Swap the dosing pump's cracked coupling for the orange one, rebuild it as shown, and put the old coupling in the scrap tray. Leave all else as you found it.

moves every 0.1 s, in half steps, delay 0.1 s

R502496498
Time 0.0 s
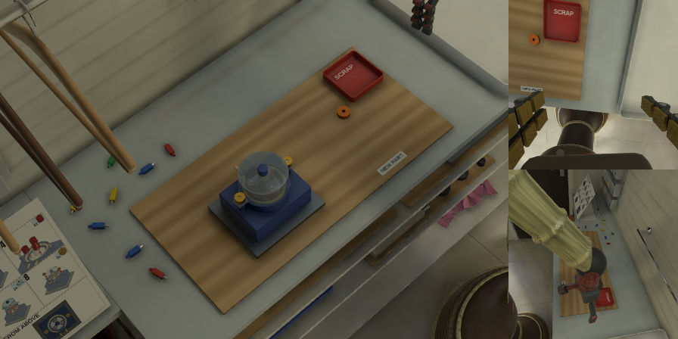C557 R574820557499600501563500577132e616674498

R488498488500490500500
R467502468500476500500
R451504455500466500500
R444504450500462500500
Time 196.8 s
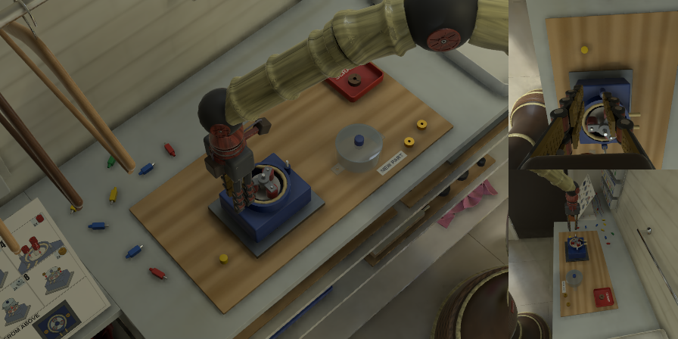C557 R463844456500600500435500576029e552716454

R468574448
R478584463
R486588476
R494574487
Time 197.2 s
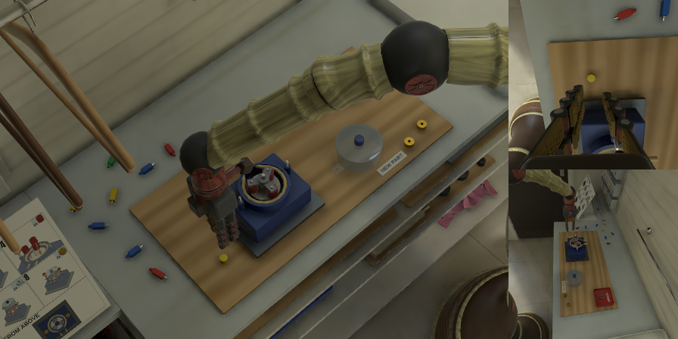C557 R455860444501600500435501576029e544733448

R499554496
R502528500
hold
R504496501
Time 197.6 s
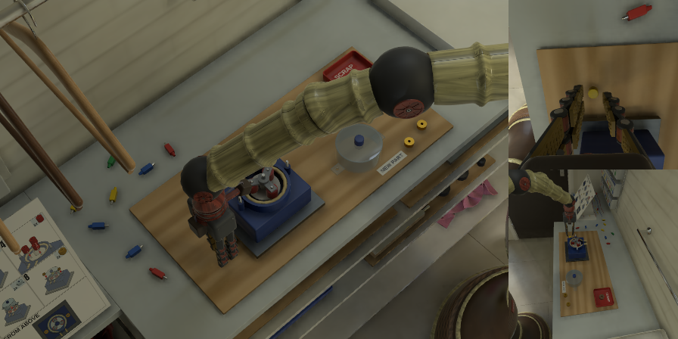C557 R454873442500600499435501576029e542743447

hold
hold
hold
hold
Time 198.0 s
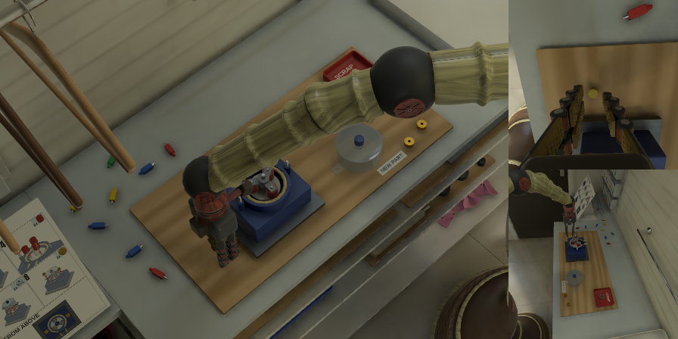C557 R454873442500600499435500576029e542743447

R500496502
hold
hold
hold
R504508499
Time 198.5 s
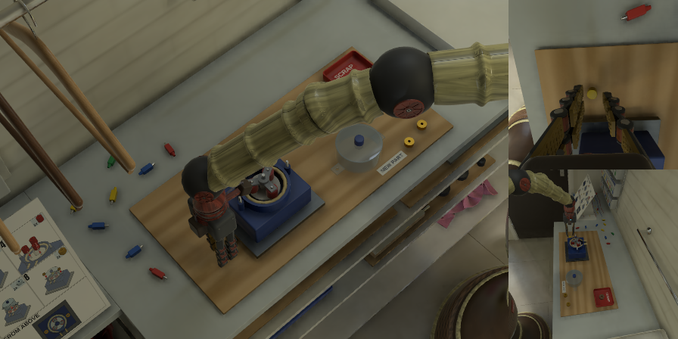C557 R454873442500600499435500576029e542744447

R504522499
R506532499
R504528499
R504514499
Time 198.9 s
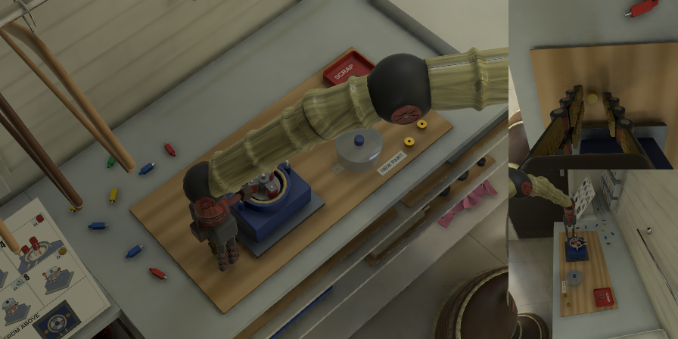C557 R454878442500600499435501576029e541747447

hold
R502494502
hold
R502496500500500500480
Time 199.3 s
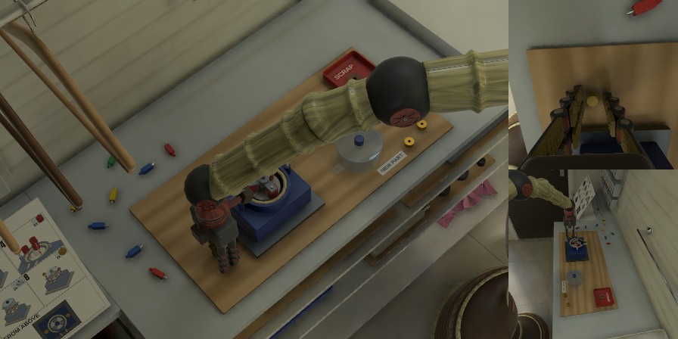C557 R454880442500600499435500576029e541749447

hold
R504496499
hold
hold
